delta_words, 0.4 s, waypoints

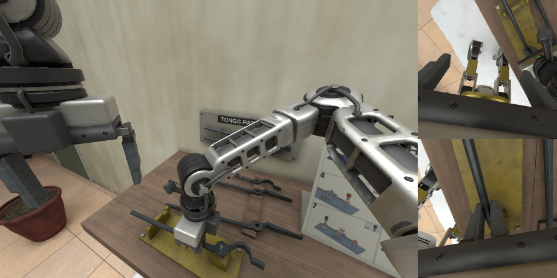R -22 371 200, 0 100 0, 37 0 93, 11. L -172 145 156, 0 100 0, 94 0 35, 110. Base. Camera 1254, 0 42 91, 100 0 0

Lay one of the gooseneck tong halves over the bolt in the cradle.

R away 2 tipaway 0 close 11 L right 1 away 1 B500500500
